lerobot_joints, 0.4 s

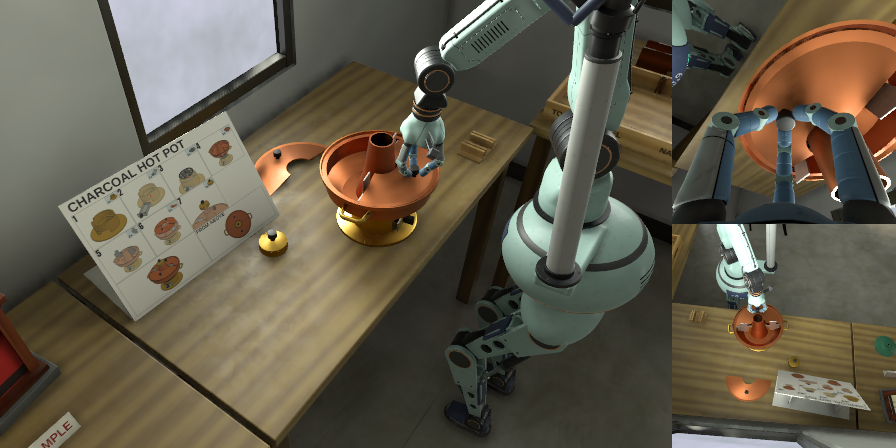R joints -32 -3 132 -6 42 24, 272 172 1030, 4 2 -100, 98 21 5, 21, tips 0 -17 146, 17 11 146, -16 10 146. Torso joints 282. Base. Camera -180 1103 1888, 41 -57 -71, -81 -59 0
{"j1.pos": -32.4, "j2.pos": -3.0, "j3.pos": 131.8, "j4.pos": -6.4, "j5.pos": 42.3, "j6.pos": 24.3, "grip.pos": 15, "thumb_x.pos": 0.0, "thumb_y.pos": -17.2, "thumb_z.pos": 145.5, "index_x.pos": 16.6, "index_y.pos": 10.6, "index_z.pos": 146.2, "middle_x.pos": -16.4, "middle_y.pos": 10.0, "middle_z.pos": 146.2, "t1.pos": 282.0, "forward.pos": 0.0, "left.pos": 0.0, "turn_left.pos": 0.0}

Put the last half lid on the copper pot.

{"j1.pos": -32.4, "j2.pos": -3.0, "j3.pos": 131.8, "j4.pos": -6.4, "j5.pos": 42.4, "j6.pos": 24.4, "grip.pos": 22, "thumb_x.pos": 0.0, "thumb_y.pos": -25.0, "thumb_z.pos": 146.5, "index_x.pos": 21.5, "index_y.pos": 12.4, "index_z.pos": 146.3, "middle_x.pos": -21.3, "middle_y.pos": 12.8, "middle_z.pos": 146.4, "t1.pos": 282.1, "forward.pos": -0.1, "left.pos": 0.2, "turn_left.pos": 0.0}
